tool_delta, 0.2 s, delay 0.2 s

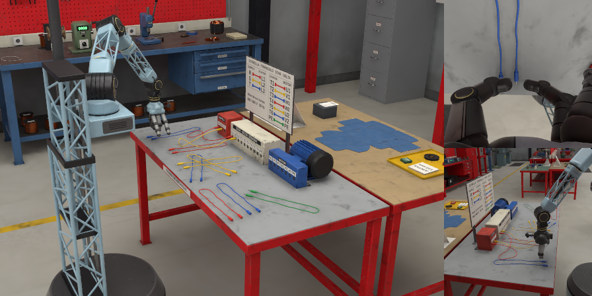R -388 1163 3142, 1 100 -4, 46 -4 -89, 20, tips 0 -23 158, 30 124 157, 0 21 160, -30 125 156. Camera 1222, 0 38 93, 100 0 0

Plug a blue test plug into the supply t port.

R505498550500493509499t500500500i500500500m500500500r500501500
